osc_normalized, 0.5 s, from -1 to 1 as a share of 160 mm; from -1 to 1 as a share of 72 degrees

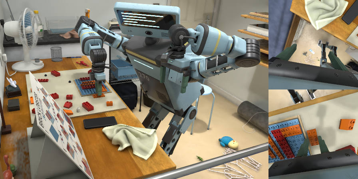R 427 -62 38, 0 -1 -100, 25 97 0, 33. L 333 384 227, 0 0 -100, 0 -100 0, 110. Base. Camera 1057 1035 645, -57 -71 -42, -79 61 5

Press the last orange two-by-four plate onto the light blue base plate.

[0.002, 0.000, -0.049, 0.000, 0.000, 0.000, 0.41, 0.000, 0.000, 0.000, 0.000, 0.000, 0.000, -1.00, 0.000, 0.000, 0.000]
